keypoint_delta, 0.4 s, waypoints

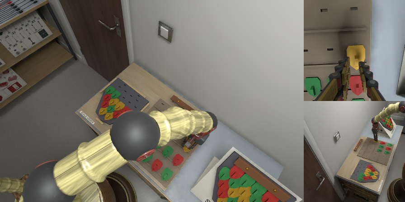R 213 965 241, -8 99 -9, 76 0 -65, 20. Base. Camera 1042, 2 89 46, 100 -2 0

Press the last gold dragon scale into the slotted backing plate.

R504511498501500498501499498 B500500500
